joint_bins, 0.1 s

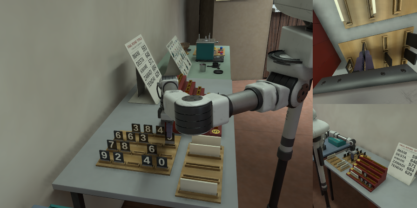R joints -36 92 98 123 92 82 105, 605 -173 75, 1 0 -100, 22 98 0, 5. Torso joints 637. Base. Camera 627 780 664, 3 -90 -43, -100 -1 -4

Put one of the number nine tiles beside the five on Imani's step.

132 133 119 129 119 133 115 0 128 128 128 128
